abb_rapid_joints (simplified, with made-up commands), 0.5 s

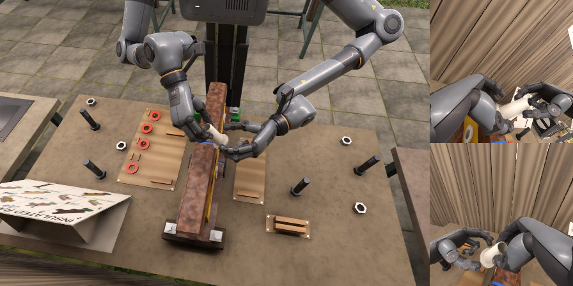R joints 20 24 -36 127 18 -75 70, 521 19 320, 4 59 -81, 100 -2 3, 23, tips 16 27 123, 25 67 125, 6 66 124, -14 43 56. L joints 17 67 -49 121 61 4 77, 524 72 291, 0 -98 -19, -100 0 -1, 52, tips 17 -10 124, 27 -80 125, 6 -78 125, -13 -40 67. Torso joints 772. Base. Camera 840 87 795, -51 -8 -86, -15 99 0
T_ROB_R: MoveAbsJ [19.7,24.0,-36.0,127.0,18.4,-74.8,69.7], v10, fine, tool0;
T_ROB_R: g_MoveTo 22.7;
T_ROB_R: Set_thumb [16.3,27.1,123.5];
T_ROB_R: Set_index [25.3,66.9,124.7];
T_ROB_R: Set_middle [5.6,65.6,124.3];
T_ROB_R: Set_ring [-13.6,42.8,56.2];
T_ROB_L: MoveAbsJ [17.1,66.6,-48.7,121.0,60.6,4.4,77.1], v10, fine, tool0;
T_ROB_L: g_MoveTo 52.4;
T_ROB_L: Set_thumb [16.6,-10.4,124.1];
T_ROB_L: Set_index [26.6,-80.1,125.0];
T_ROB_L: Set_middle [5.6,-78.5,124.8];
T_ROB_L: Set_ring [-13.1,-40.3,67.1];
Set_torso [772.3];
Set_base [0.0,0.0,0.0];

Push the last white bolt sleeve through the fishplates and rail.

T_ROB_R: g_MoveTo 7.8;
T_ROB_R: Set_thumb [18.1,42.6,119.5];
T_ROB_R: Set_index [24.3,59.2,122.9];
T_ROB_R: Set_middle [5.6,58.1,121.6];
T_ROB_R: Set_ring [-13.4,42.9,56.2];
T_ROB_L: MoveAbsJ [12.8,58.0,-43.5,120.4,57.8,-2.5,73.9], v80, fine, tool0;
T_ROB_L: g_MoveTo 37.1;
T_ROB_L: Set_thumb [16.6,-16.0,124.1];
T_ROB_L: Set_index [25.1,-69.6,125.0];
T_ROB_L: Set_middle [5.6,-68.9,124.8];
T_ROB_L: Set_ring [-13.3,-40.1,66.3];
